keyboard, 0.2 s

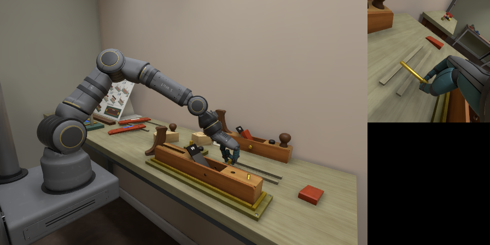R 164 296 592, 14 97 19, 75 2 -66, 2, tips 13 28 104, 13 50 105, 5 37 56. Base. Camera 335, 1 27 96, 100 -3 0

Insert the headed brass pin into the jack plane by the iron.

> a17 r38 s20 i2 q1 j4 x2 middle 0 0 -1
